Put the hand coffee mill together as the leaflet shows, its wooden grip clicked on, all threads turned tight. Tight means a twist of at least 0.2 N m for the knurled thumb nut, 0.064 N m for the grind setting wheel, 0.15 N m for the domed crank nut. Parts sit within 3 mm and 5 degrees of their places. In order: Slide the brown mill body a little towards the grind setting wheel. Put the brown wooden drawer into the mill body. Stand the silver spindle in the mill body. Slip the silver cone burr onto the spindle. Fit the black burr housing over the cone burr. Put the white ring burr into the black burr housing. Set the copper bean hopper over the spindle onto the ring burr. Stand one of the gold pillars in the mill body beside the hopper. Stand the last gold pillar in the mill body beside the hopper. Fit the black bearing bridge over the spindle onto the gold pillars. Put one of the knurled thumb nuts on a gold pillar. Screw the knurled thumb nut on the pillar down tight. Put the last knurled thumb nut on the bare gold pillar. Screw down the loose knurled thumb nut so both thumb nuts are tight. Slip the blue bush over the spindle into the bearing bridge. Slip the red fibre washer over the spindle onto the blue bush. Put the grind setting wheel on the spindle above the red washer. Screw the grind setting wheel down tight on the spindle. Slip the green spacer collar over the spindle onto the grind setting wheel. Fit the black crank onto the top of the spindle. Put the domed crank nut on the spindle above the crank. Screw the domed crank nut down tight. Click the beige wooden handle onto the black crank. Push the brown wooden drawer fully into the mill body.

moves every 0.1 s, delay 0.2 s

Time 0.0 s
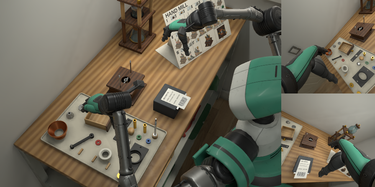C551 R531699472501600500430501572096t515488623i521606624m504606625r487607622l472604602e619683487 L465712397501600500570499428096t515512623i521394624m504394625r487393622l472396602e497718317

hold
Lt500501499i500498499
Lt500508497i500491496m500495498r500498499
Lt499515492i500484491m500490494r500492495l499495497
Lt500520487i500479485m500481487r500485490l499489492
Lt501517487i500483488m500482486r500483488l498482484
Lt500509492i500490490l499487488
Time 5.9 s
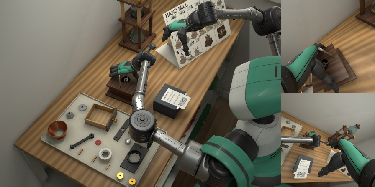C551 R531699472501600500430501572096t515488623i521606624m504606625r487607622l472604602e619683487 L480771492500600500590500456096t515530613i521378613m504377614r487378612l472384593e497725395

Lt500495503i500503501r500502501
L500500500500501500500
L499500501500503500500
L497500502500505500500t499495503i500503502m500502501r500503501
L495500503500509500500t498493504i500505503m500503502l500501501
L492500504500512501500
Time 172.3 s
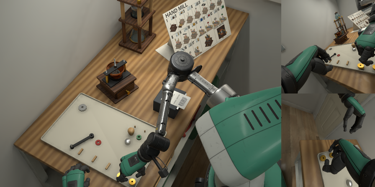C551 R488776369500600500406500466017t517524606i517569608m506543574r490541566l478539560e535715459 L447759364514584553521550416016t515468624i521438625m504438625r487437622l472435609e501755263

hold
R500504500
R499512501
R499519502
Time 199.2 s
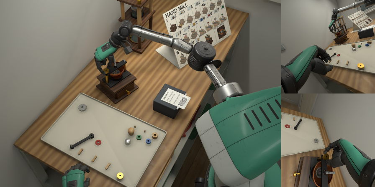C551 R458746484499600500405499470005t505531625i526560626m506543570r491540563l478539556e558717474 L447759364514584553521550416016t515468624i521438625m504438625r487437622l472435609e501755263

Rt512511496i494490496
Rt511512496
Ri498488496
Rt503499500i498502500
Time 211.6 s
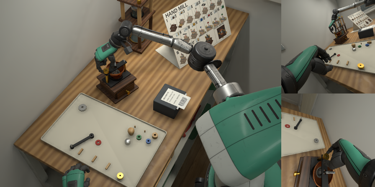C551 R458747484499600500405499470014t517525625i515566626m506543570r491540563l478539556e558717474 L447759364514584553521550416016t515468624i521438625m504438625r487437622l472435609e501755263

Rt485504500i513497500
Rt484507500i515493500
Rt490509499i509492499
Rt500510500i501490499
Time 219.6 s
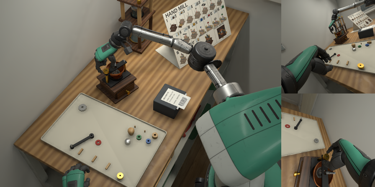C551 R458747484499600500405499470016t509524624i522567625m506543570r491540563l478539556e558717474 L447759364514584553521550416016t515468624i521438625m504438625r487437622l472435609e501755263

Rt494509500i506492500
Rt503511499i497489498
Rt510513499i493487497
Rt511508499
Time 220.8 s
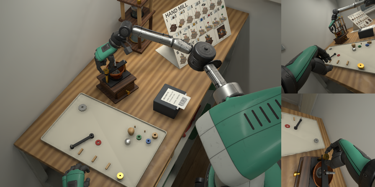C551 R458747484499600500405499470010t512528625i518562626m506543570r491540563l478539556e558717474 L447759364514584553521550416016t515468624i521438625m504438625r487437622l472435609e501755263

Rt504500499i498501500
Rt502498500i499504500
Rt502496500i499505500
Rt499497500i501504500
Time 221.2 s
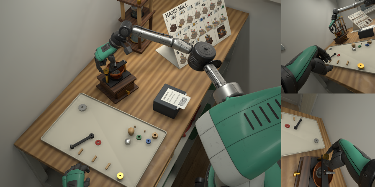C551 R458747484499600500405499470013t516526625i515565626m506543570r491540563l478539556e558717474 L447759364514584553521550416016t515468624i521438625m504438625r487437622l472435609e501755263

Rt492499500i508501500
Rt485503500i513497500
Rt484507500i515493500
Rt490508499i509492499
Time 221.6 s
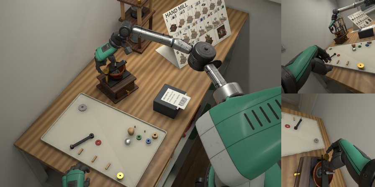C551 R458747484499600500405499470014t506525625i525566626m506543570r491540563l478539556e558717474 L447759364514584553521550416016t515468624i521438625m504438625r487437622l472435609e501755263

Rt500510499i501491498
Rt508512499i494488497
Rt510512499i493488497
Rt510507500i494492498
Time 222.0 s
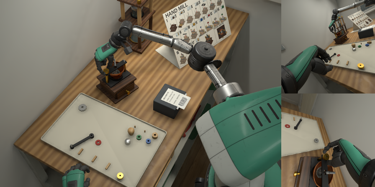C551 R458747484499600500405499470001t501534624i530557624m506543570r491540563l478539556e558717474 L447759364514584553521550416016t515468624i521438625m504438625r487437622l472435609e501755263

Rt511507499
Rt511507498i494492496
Rt512508498i494492496
Rt512509497i493491496
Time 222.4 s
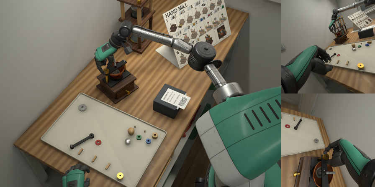C551 R458747484499600500405499470004t504532625i527559626m506543570r491540563l478539556e558717474 L447759364514584553521550416016t515468624i521438625m504438625r487437622l472435609e501755263

Rt512511497i494491496
Rt512512496i495490496
Ri496489496
Rt508514496
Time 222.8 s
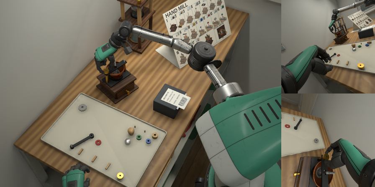C551 R458747484499600500405499470010t512528625i519562625m506543570r491540563l478539556e558717474 L447759364514584553521550416016t515468624i521438625m504438625r487437622l472435609e501755263

Rt503499499i498502500
Rt502496499i500505500
Rt501496500i500505500
Rt495497500i505503500
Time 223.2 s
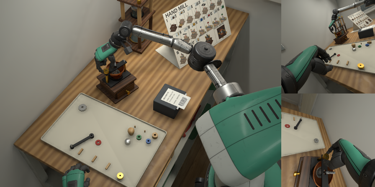C551 R458747484499600500405499470014t517525624i515566625m506543570r491540563l478539556e558717474 L447759364514584553521550416016t515468624i521438625m504438625r487437622l472435609e501755263

Rt487501500i511499500
Rt484506500i515494500
Rt487508500i511492500
Rt496509500i504491499
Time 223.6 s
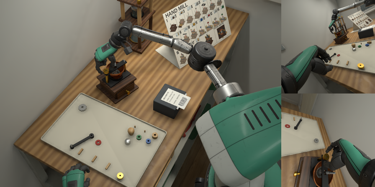C551 R458747484499600500405499470014t505526624i526566625m506543570r491540563l478539556e558717474 L447759364514584553521550416016t515468624i521438625m504438625r487437622l472435609e501755263

Rt504511500i496489498
Rt509513499i493488497
Rt511508499
Ri495492497
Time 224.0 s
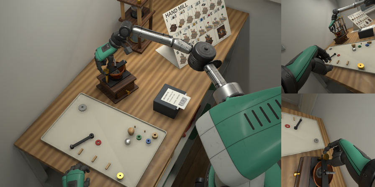C551 R458747484499600500405499470001t502534625i529557625m506543570r491540563l478539556e558717474 L447759364514584553521550416016t515468624i521438625m504438625r487437622l472435609e501755263

Rt511507499i494492497
Rt511508498
Rt512509497i493492496
Rt512510497i493491496
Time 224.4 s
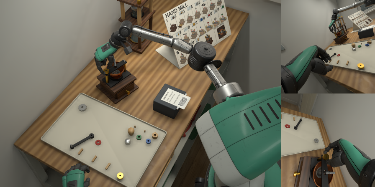C551 R458747484499600500405499470005t505531625i526559626m506543570r491540563l478539556e558717474 L447759364514584553521550416016t515468624i521438625m504438625r487437622l472435609e501755263

Rt513511496
Ri496489496
R501500500t509514496
Rt504500500i497501500
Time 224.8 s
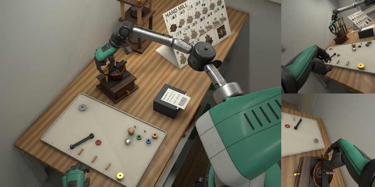C551 R458747484499600500405499470010t514528625i517563626m506543570r491540563l478539556e558717474 L447759364514584553521550416016t515468624i521438625m504438625r487437622l472435609e501755263

Rt502497500i498504500
Rt502496500i499505500
Rt497497500i502504500
Rt490499500i509501500
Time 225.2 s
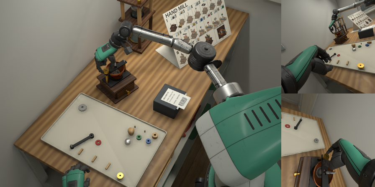C551 R458747484499600500405499470014t517525625i515566626m506543570r491540563l478539556e558717474 L447759364514584553521550416016t515468624i521438625m504438625r487437622l472435609e501755263

Rt484504500i514496500
Rt485507500i514493500
Rt492509499i507492499
Rt502511499i499490498
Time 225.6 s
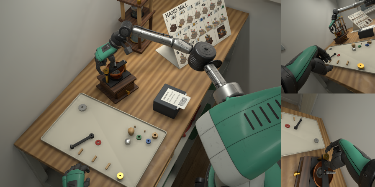C551 R458747484499600500405499470010t500528625i531563626m506543570r491540563l478539556e559717474 L447759364514584553521550416016t515468624i521438625m504438625r487437622l472435609e501755263

Rt509513499i494487497
Rt510511499i493488497
Rt510507499i494491497
Rt511506499i494492497
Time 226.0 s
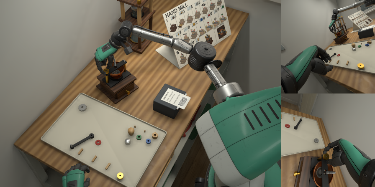C551 R458747484499600500405499470001t502535624i529557625m506543570r491540563l478539556e558717474 L447759364514584553521550416016t515468624i521438625m504438625r487437622l472435609e501755263

Rt512507498i494492496
R500500500t512508498i494492496
Rt512509497i493491496
Rt512511497i494490496
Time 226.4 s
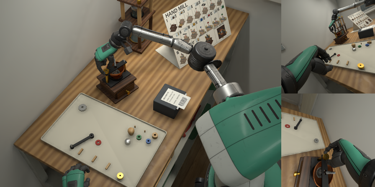C551 R458747484499600500405499470006t506531625i525560626m506543570r491540563l478539556e558717474 L447759364514584553521550416016t515468624i521438625m504438625r487437622l472435609e501755263

Rt511512496i495489496
Rt510513496i497488496
hold
Rt503498500i498503500
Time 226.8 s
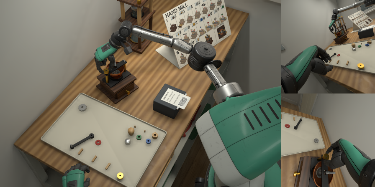C551 R458747485499600500405499470010t516528625i516563625m506543570r491540563l478539556e558717474 L447759364514584553521550416016t515468624i521438625m504438625r487437622l472435609e501755263

Rt501495500i499506500
Rt499496500i500505500
Rt493498500i506502500
Rt486502500i512497500
